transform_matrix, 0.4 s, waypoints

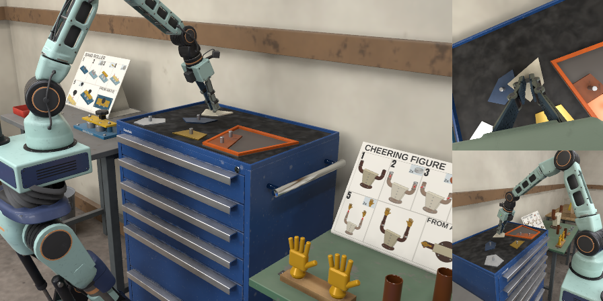R 614 -83 81, 44 -5 -90, -11 -99 0, 12. Base. Camera -582 -1319 501, 68 66 -33, 70 -71 0
matrix: 0.894 -0.107 0.436 0.614 -0.096 -0.994 -0.046 -0.083 0.438 -0.001 -0.899 0.081; gripper: 0.012
base: 0.000 0.000 0.000

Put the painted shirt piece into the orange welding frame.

matrix: 0.833 -0.376 0.406 0.608 -0.336 -0.927 -0.168 -0.194 0.439 0.003 -0.898 0.079; gripper: 0.000
